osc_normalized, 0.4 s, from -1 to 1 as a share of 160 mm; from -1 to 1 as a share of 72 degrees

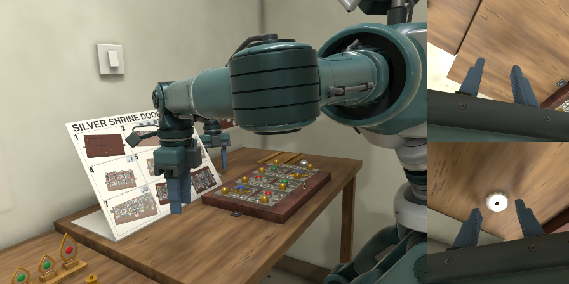R 578 -33 34, -13 11 -99, -64 -77 0, 51. L 330 410 113, 0 0 -100, 34 -94 0, 40. Base. Camera -88 834 359, 60 -77 -21, -80 -60 -5

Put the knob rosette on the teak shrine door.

[0.003, 0.000, -0.101, 0.000, 0.000, -0.004, 0.08, 0.000, 0.000, 0.000, 0.000, 0.000, 0.000, 0.27, 0.000, 0.000, 0.000]
